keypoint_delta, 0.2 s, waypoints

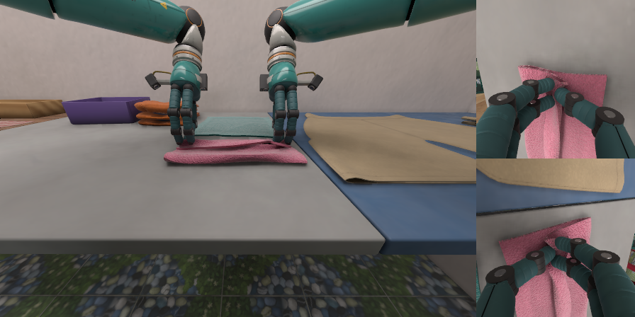R 92 105 321, -1 89 -46, -1 -46 -89, 0, tips 0 -9 145, 12 7 147, -12 1 145. L -107 103 317, 0 88 -48, 0 48 88, 0, tips 0 7 145, 12 -9 147, -12 -7 147. Base. Head 0 26. Camera 133, 0 43 90, 100 0 0

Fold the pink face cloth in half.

R499493490502506517502509516t500494498i500509497m500513500 L499491491501510522501509513t500508498i500493497m500491498
